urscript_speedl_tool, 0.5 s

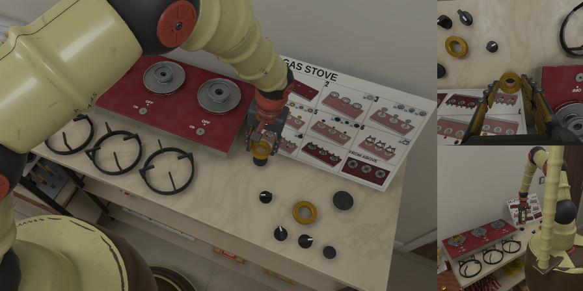R 114 813 468, 1 100 0, -92 1 39, 54. Base. Camera 1790, -1 87 50, 100 1 0

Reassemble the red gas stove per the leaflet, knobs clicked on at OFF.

speedl(in_tool([-0.085, 0.220, -0.047, 0.00, 0.00, 0.00]), a=5)
rq_move(169)
set_base([0.000, 0.000, 0.000])
